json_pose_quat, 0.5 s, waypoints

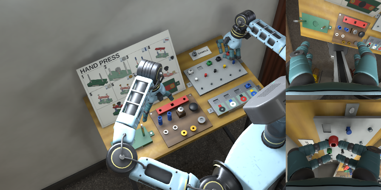R 550 -357 34, 11 36 -93, -97 24 -2, 15, tips 19 -15 109, 19 16 108, -19 14 108, -19 -14 108. L 466 120 244, 0 0 -100, 0 -100 0, 112, tips 19 66 131, 19 -66 131, -19 -66 131, -19 66 131. Base. Camera -139 514 1458, 47 -27 -84, -64 -77 -11
{"right": {"position": [0.550, -0.357, 0.034], "rotation": [0.154, -0.606, 0.773, 0.110], "gripper": 0.015, "thumb": [0.019, -0.015, 0.109], "index": [0.019, 0.016, 0.108], "middle": [-0.019, 0.014, 0.108], "ring": [-0.019, -0.014, 0.108]}, "left": {"position": [0.466, 0.120, 0.244], "rotation": [0.000, -1.000, -0.001, 0.001], "gripper": 0.112, "thumb": [0.019, 0.066, 0.131], "index": [0.019, -0.066, 0.131], "middle": [-0.019, -0.066, 0.131], "ring": [-0.019, 0.066, 0.131]}, "base": [0.000, 0.000, 0.000]}

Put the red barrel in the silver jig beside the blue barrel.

{"right": {"position": [0.448, -0.288, 0.038], "rotation": [0.182, -0.612, 0.766, 0.076], "gripper": 0.012, "thumb": [0.019, -0.014, 0.108], "index": [0.019, 0.015, 0.108], "middle": [-0.019, 0.013, 0.108], "ring": [-0.019, -0.013, 0.108]}, "left": {"rotation": [0.000, -1.000, -0.001, 0.000]}}
